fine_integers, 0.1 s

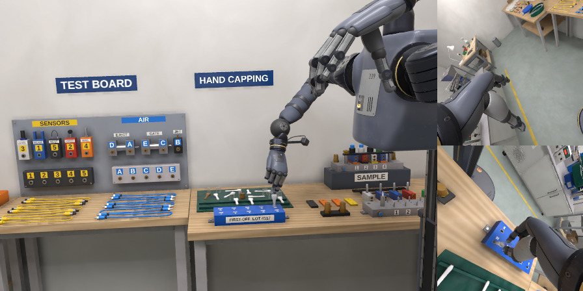R 297 -395 104, 25 -25 -94, -2 97 -26, 1, tips 15 35 124, 16 58 125, 7 45 63, -10 43 56, -22 42 51. L 291 365 485, 0 0 -100, -100 0 0, 96, tips 15 12 123, 21 -106 124, 4 -106 125, -13 -107 122, -28 -104 102. Base. Camera 519 995 505, -2 -99 -17, -100 2 -4
29655,-39511,10372,-799,28712,-3754,106,1534,3537,12410,1593,5790,12545,655,4498,6283,-992,4334,5560,-2195,4204,5059,29142,36533,48514,-22215,22207,1,9600,1500,1199,12308,2112,-10566,12423,400,-10620,12530,-1257,-10690,12154,-2816,-10436,10223,0,0,0

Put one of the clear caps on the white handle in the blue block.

29644,-39586,10057,-675,28724,-3776,0,1624,4303,12177,1708,5016,12304,648,4441,6348,-1005,4276,5579,-2159,4205,5057,29144,36530,48514,-22220,22206,-3,9600,1501,1196,12309,2112,-10564,12424,401,-10618,12530,-1257,-10691,12154,-2817,-10435,10223,4,-1,-1
